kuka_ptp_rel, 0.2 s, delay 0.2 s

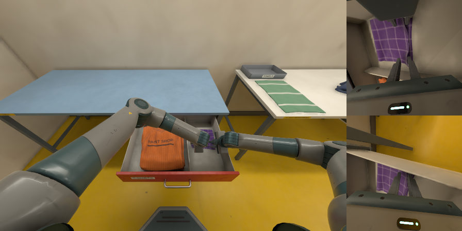R joints 56 54 -93 113 -148 59 165, 573 -281 694, 44 6 -90, -90 -1 -44, 24. L joints 77 -9 -121 83 49 -65 23, 579 -157 694, 44 -4 -90, -90 -1 -44, 24. Torso joints 697. Base. Head 0 45. Camera 137 -3 1425, 71 0 -71, 0 -100 0

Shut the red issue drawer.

R: PTP_REL {A1 -0.07, A2 0.22, A3 0.06, A4 0.67, A5 -0.18, A6 0.40, A7 0.25}
L: PTP_REL {A1 0.25, A2 0.12, A3 0.11, A4 0.87, A5 -0.05, A6 -0.48, A7 0.47}
